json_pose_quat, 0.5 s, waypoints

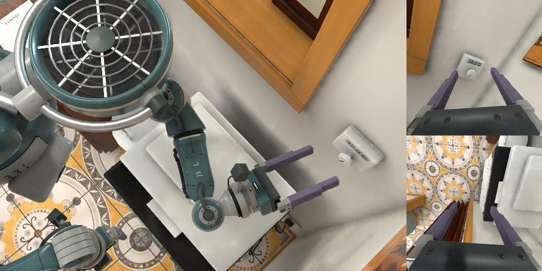R 349 2 1083, 0 0 -100, 0 100 0, 80. L 523 419 1235, 33 95 0, 80 -28 53, 80. Camera 511 146 2029, -22 18 -96, 67 74 -1
{"right": {"position": [0.349, 0.002, 1.083], "rotation": [0.000, 0.000, -1.000, 0.000], "gripper": 0.080}, "left": {"position": [0.523, 0.419, 1.235], "rotation": [0.237, -0.440, -0.552, -0.667], "gripper": 0.080}}

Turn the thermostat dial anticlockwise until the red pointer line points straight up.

{"right": {"position": [0.349, 0.002, 1.050]}, "left": {"position": [0.523, 0.419, 1.203]}}
